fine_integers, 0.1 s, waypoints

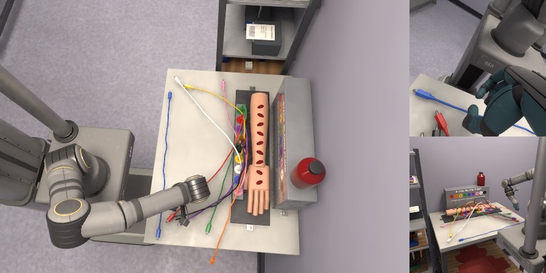R 343 -85 931, 1 -25 -97, -97 24 -8, 6, tips 15 27 90, 15 53 91, 5 37 62. Base. Camera 486 -191 1901, -4 35 -94, 100 8 -1
34297,-8465,93051,18214,-23563,3164,557,1486,2660,9025,1505,5295,9136,492,3659,6243,0,0,0

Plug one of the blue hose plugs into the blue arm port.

31548,-11951,86644,19376,-20788,5395,543,1539,2607,9070,1458,5334,9128,471,3649,6175,0,-6,-1
